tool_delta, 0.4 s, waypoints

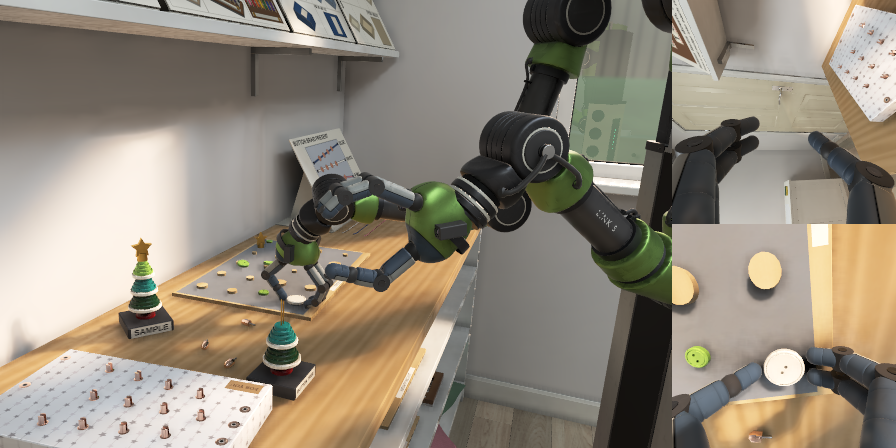R -64 456 1049, 0 100 0, 93 0 -37, 42, tips 0 -30 129, 12 29 131, -12 29 130. L 6 173 570, -96 13 -26, 13 99 3, 53, tips 0 35 145, 12 -35 146, -12 -35 146. Base. Camera 1265, 1 26 96, 100 -4 0

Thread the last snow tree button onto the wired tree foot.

R500500501500500500490t500505500i500495500m500495500 L500500500500500500501t500500500i500500500m500500500 B500500500
